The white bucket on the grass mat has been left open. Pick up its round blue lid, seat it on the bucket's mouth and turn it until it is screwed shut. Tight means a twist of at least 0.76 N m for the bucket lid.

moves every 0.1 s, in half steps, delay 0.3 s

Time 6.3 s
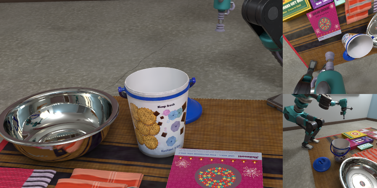C525 R540584513491599495405493530040e530540586

hold
R500506500
R500522500e502530499
R500536500e502552499
R500538500e499552498
R500528500e497540499
R500516500e500524500
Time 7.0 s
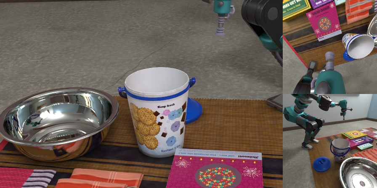C525 R540590513491600495405493530040e530546586

Re502510499
hold
hold
R495504518497508499500
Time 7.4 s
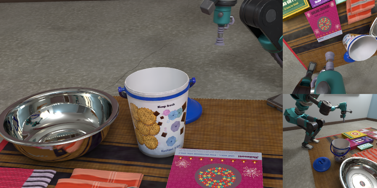C525 R540593513491599495405493530040e530551586

R489510540495516498500
R484514558493522499500
R483520569493528499500
R483526580490532498500
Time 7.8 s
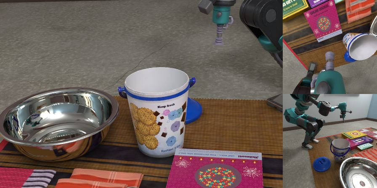C525 R539594517491599494407494535040e528553591

R484528586490534498500
R486530587490534498500
R488532586490534498500
R490534586490534498500
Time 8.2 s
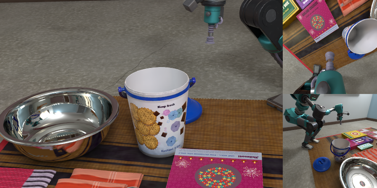C525 R536599534491599489417499556040e525560610

R492536585490534498500
R492538585488534499500
R492540585488534499500
R496542583489534496500
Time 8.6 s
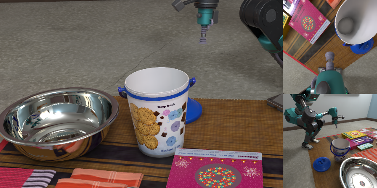C525 R534606553489598483435505576040e527564632

R497542582490534498500
R497542580490534498500
R497546580490534498500
R497548580488534499500
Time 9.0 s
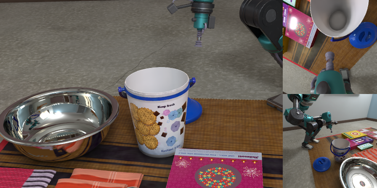C525 R532615572485596478458513590040e534563653

R498548580488534499500
R498550580490534498500
R499552577490534498500
R499554575488534499500
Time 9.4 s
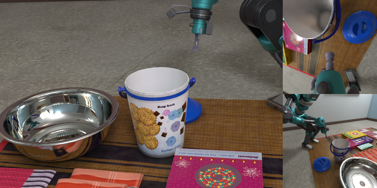C525 R532625590480595475483522596040e541558669

R500556574488534499500
R501560572488534497500
R502564567488536497500
R500566564490536498500
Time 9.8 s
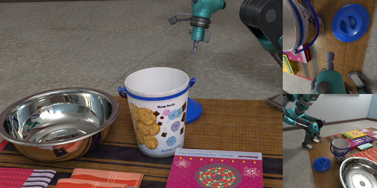C525 R532637607475593473508530595040e549554678

R501568561490534498500
R500572555488534499500
R500576548488534499500
R500578539491532500500
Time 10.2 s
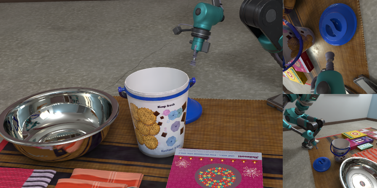C525 R532652621470591472533537587040e560558680

R502574528493526499500
R502564514497514499500
R500550504500506500500
R501526502
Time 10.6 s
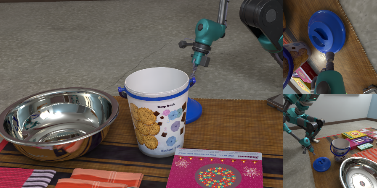C525 R532669630465590473553543573040e577571672

R500508500
hold
hold
R492520497500500500460
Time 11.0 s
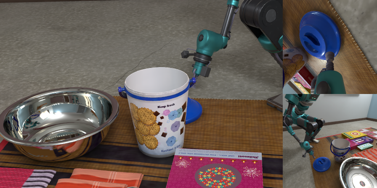C525 R533676631464590474555543572040e582576665

R488542492
R490546493
R493538494
R496528495
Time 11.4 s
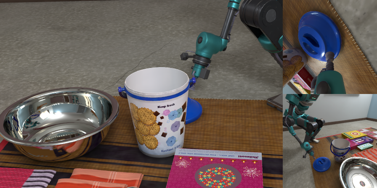C525 R531681629464589473555543572000e583580657

R498520496
R499514498
R499512498
R497508499
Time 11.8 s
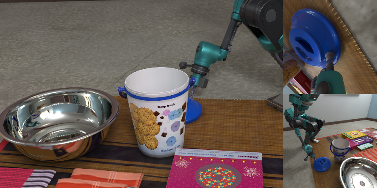C525 R530687629464589473555543572000e582585645

hold
hold
R498482505
R497458512502498499500
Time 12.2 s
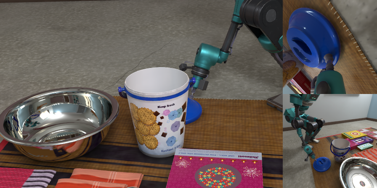C525 R530688629463589473554544572000e581586642

R498432514500492500500
R500414515498490501500
R503404516497488499500
R500396515497486499500
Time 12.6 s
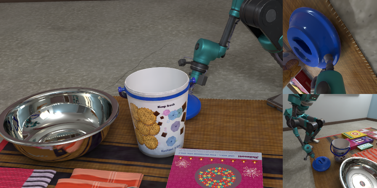C525 R529677631464589473552543574000e581580659

R498394514497484499500
R492394510497484499500
R486394504498482501500
R482392495498480501500
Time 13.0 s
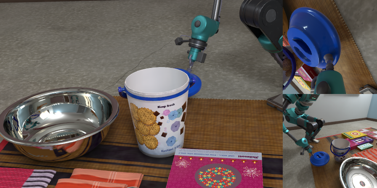C525 R529657634467589469545544578000e568559682

R477396482498480501500
R471402469500478500500
R462418449500474500500
R456434432498472501500
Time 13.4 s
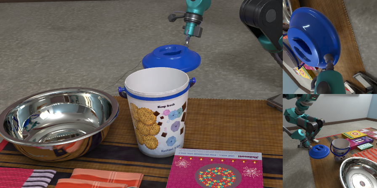C525 R526634634472589464534544583000e553536690

R453456425498472501500
R455476419501472502500
R455490415501468502500
R454498413500464500500
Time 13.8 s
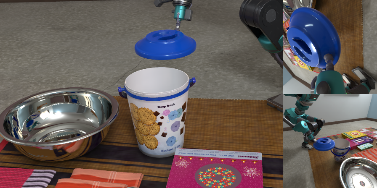C525 R517619620480589459517545588000e541527686

R457502418500462500500
R459504424500462500500
R460506430501462502500
R462506434501462502500
